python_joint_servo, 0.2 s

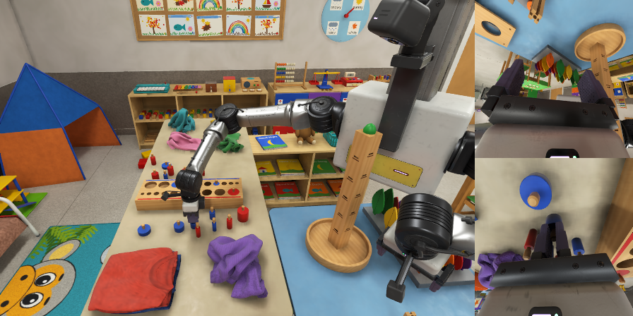R joints 60 71 -83 92 79 -69 68, 464 -487 46, 0 0 -100, -70 -71 0, 10. L joints 92 41 -87 117 115 -102 -111, 381 162 287, -40 7 -91, -18 -98 0, 94. Torso joints 297. Base. Camera 885 141 754, -63 -59 -51, -69 73 0
right.servo_j([1.043, 1.235, -1.446, 1.613, 1.378, -1.204, 1.181])
right.gripper.move(0.010)
left.servo_j([1.606, 0.720, -1.521, 2.047, 2.016, -1.781, -1.939])
left.gripper.move(0.094)
torso.move(0.297)
base.move(0.000, 0.000, 0.000)

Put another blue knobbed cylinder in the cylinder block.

right.servo_j([1.054, 1.247, -1.438, 1.629, 1.383, -1.223, 1.183])
right.gripper.move(0.000)
